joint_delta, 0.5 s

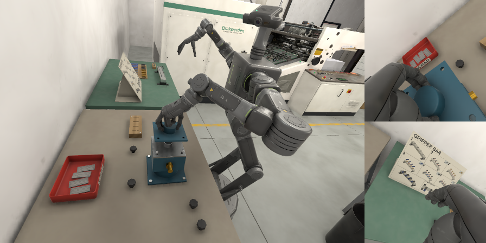R joints 122 91 -84 125 -89 91 -146, 331 -384 366, 0 0 -100, 100 0 0, 96, tips 15 -12 123, 21 106 124, 4 106 125, -13 107 122, -28 104 102. L joints 78 85 -71 131 62 -76 61, 384 349 222, -1 0 -100, -98 -20 1, 46, tips 15 -15 124, 24 -76 125, 6 -76 125, -10 -42 56, -22 -42 51. Torso joints 390. Base. Camera 373 945 641, -5 -84 -54, -99 -2 13

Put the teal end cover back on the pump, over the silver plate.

R500500500501500500500500 L469551486480495572456485t501479496i499511498m500510497r500501500l501501500 B500500500
